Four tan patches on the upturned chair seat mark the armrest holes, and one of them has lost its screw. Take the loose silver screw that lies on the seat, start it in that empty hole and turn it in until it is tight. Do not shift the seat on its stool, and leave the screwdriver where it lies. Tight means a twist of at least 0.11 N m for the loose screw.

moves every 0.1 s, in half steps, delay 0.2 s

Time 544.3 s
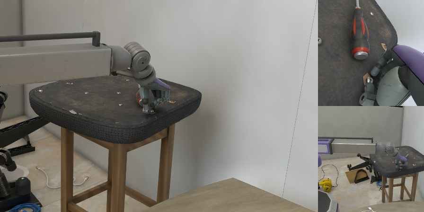C520 R509645623516599496522500597002t518532604i518563605m507536587r492532578l482532570e477594582

R499500498501480497500
R499498498
hold
hold
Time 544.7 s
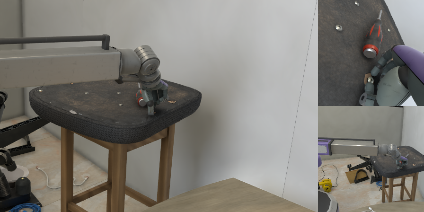C520 R509646623519598499508500600002t518532604i518563605m507536587r492532578l482532570e480595581

R497500499t500504500i500497500
Rt500505500i500496500
R499502498500502500500i501496500
Rt500502500i501495499
R499502498500504500500t500497499i500498499
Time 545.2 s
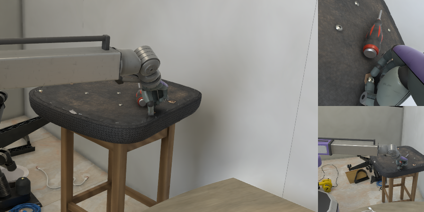C520 R509646623519598499508500600000t518536604i519560604m507536587r492532578l482532570e480595581

R500502500498506501500t500501498i500497498m500500499l501500499
R499502498499508503500m500499497r500499497l501500497
R499500498499514503500t500504499i500497499m500498496r500499496l501499497
R501500497502526503500m500498496r500499496l501499497
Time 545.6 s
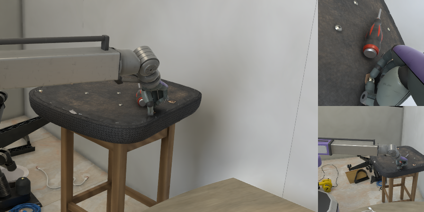C520 R509647623518598498512500599000t518536603i519558603m507536586r492531577l482532569e480595581

R501500497503544508500i500496499m500499496r500499496l501499498
R499502496507576514500l501500498
R499502496509606518500
R498504494515624519500
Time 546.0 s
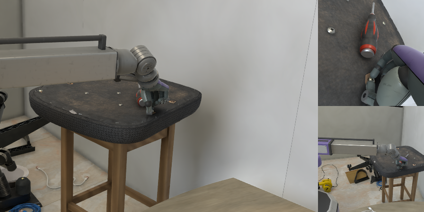C520 R509646623511599495540500592000t517537603i519557602m507534581r492530573l483531566e475595583

R498504494519626514500
R497504495521626510500
R496504493523628506500
R496504493524630501500
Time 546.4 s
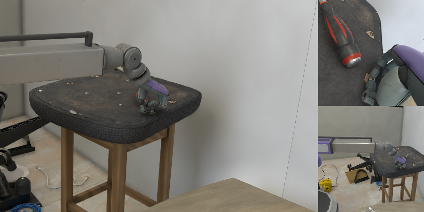C520 R508646623499600502591500542000t517538603i519557602m507534580r492530572l483531565e464595591

R494504494521620496500
R494504494514580496500i500498499m500500499r500500498
R497504495505536497500t500501499
R497504495
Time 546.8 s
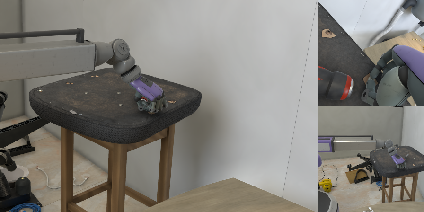C520 R508646623508598517591500459000t518537603i519557602m507534580r492530572l483531565e459596604

hold
hold
R497500495500498500500t499501500i500498500m500500501r499500500
R497496495500494500500t500498501i500501501m500501503r499500502l500501502
